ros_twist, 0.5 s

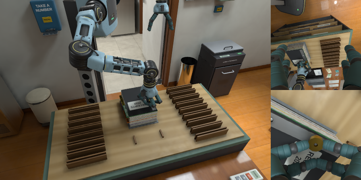R 399 -440 101, 1 0 -100, 80 -59 1, 17, tips 19 -17 107, 19 17 108, -19 5 104, -19 -5 104. L 419 -71 372, 5 -23 -97, 97 23 0, 112, tips 19 66 131, 19 -66 131, -19 -66 131, -19 66 131. Base. Camera 449 -1105 768, -14 75 -65, 99 16 -2

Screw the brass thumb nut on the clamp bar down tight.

right_twist: {linear: {x: -0.004, y: 0.005, z: -0.002}, angular: {x: -0.01, y: 0.00, z: -0.24}}
right_gripper: {position: 0.003}
right_thumb: {thumb_x: 0.000, thumb_y: 0.000, thumb_z: 0.000}
right_index: {index_x: 0.000, index_y: 0.000, index_z: 0.000}
right_middle: {middle_x: 0.000, middle_y: 0.000, middle_z: 0.000}
right_ring: {ring_x: 0.000, ring_y: 0.000, ring_z: 0.000}
left_twist: {linear: {x: 0.000, y: 0.000, z: 0.000}, angular: {x: 0.00, y: 0.00, z: 0.00}}
left_gripper: {position: 0.112}
left_thumb: {thumb_x: 0.000, thumb_y: 0.000, thumb_z: 0.000}
left_index: {index_x: 0.000, index_y: 0.000, index_z: 0.000}
left_middle: {middle_x: 0.000, middle_y: 0.000, middle_z: 0.000}
left_ring: {ring_x: 0.000, ring_y: 0.000, ring_z: 0.000}
cmd_vel: {linear: {x: 0.000, y: 0.000}, angular: {z: 0.000}}
